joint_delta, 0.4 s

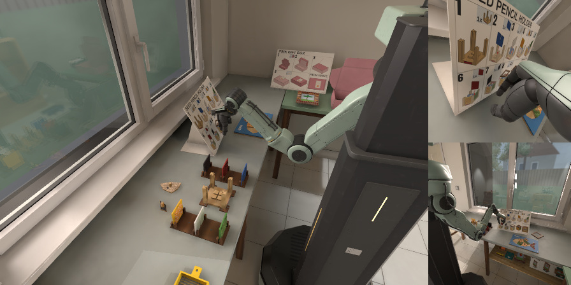R joints -83 27 102 -30 -102 39, 235 581 126, 1 0 -100, 86 52 1, 12, tips 19 34 148, 21 78 150, 8 52 89, -13 48 80. Torso joints 553. Base. Camera -742 339 779, 78 23 -59, 27 -96 -2

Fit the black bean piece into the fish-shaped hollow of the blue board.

R431509495582547393501t500500500i500500500m500500500r500500500 B500500500
